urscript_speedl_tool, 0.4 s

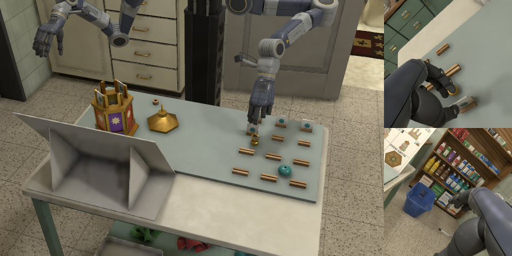R -531 809 1459, -11 90 -41, -23 -43 -87, 96, tips 15 -12 123, 21 106 124, 4 106 125, -13 107 122, -28 104 102. L 218 886 1158, 0 100 0, 29 0 96, 18, tips 15 -30 125, 24 -64 125, 6 -64 125, -10 -40 66, -22 -39 60. Base. Camera 1813, 0 63 78, 100 -1 0

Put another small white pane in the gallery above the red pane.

speedl(in_tool([0.000, 0.000, 0.000, 0.00, 0.00, 0.00]), a=5) # right
rq_move(0) # right
set_thumb([0.000, 0.000, 0.000]) # right
set_index([0.000, 0.000, 0.000]) # right
set_middle([0.000, 0.000, 0.000]) # right
set_ring([0.000, 0.000, 0.000]) # right
set_little([0.000, 0.000, 0.000]) # right
speedl(in_tool([0.002, -0.001, 0.015, 0.00, 0.00, 0.00]), a=5) # left
rq_move(206) # left
set_thumb([0.000, 0.000, 0.000]) # left
set_index([0.000, 0.000, 0.000]) # left
set_middle([0.000, 0.000, 0.000]) # left
set_ring([0.000, 0.000, 0.000]) # left
set_little([0.000, 0.000, 0.000]) # left
set_base([0.000, 0.000, 0.000])
